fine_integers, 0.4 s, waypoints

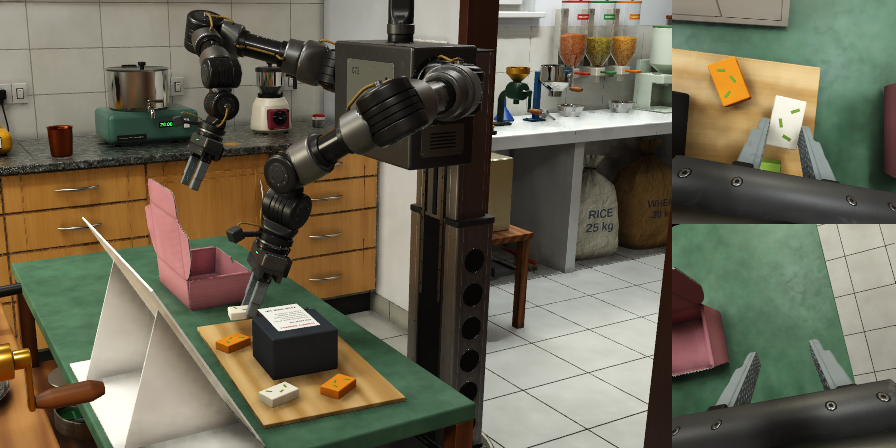R 491 -262 186, 42 0 -91, 0 -100 0, 60. L 560 285 53, 35 -7 -93, -20 -98 0, 35. Base. Camera 1121 1677 618, -46 -85 -26, -88 47 0
49124,-26163,18622,-30666,11,-6774,6003,56041,28451,5303,30382,-3129,5669,3505,0,0,0

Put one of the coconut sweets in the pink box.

49086,-26206,18642,-30659,14,-6780,6003,54899,21296,10017,30021,-2683,7427,3018,-2,-1,-5
